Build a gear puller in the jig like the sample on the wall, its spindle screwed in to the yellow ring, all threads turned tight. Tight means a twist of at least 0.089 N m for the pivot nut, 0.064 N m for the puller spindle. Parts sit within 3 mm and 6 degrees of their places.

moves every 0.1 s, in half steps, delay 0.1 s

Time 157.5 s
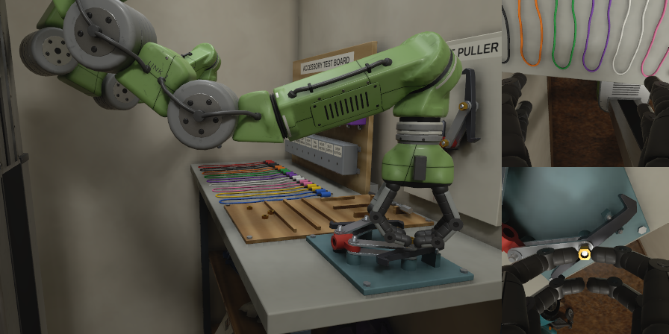C510 R559554381499600493599500489013t518485630i518514631m482510629r482490629e483507391 L467536551500600500530500405126t518574647i518426647m482426647r482574647e414497499

R516498500500378500500m500503500r500497500
R515496507500378500500i500501500m500504501r500496501
R511498511500376500500t500501500
R509498513500376498500i500499500
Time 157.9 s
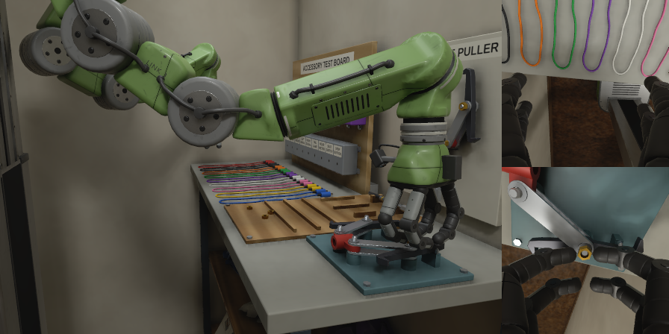C510 R562554382504600495572500569015t518484630i518516631m482514629r482486630e484505391 L467536551500600500530500405126t518574647i518426647m482426647r482574647e414497499

R506500516500378498500m500502501
R504498516500378500500m500501501r500499501
R500498516500376500500
R496498517500376500500
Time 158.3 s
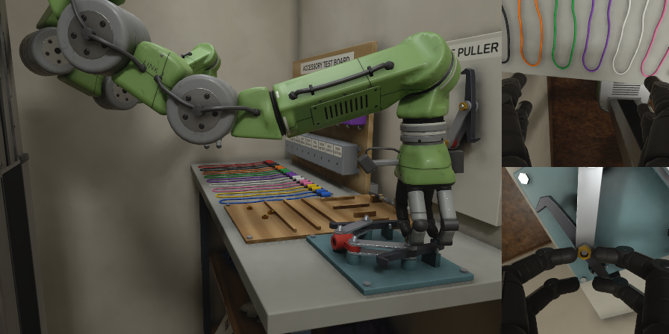C510 R563554385507600500493500600014t518485630i518515631m482515630r482485630e483505391 L467536551500600500530500405126t518574647i518426647m482426647r482574647e414497499

R494498517500378500500
R489498515500378500500
R485500514500378500500
R483498510502376500500
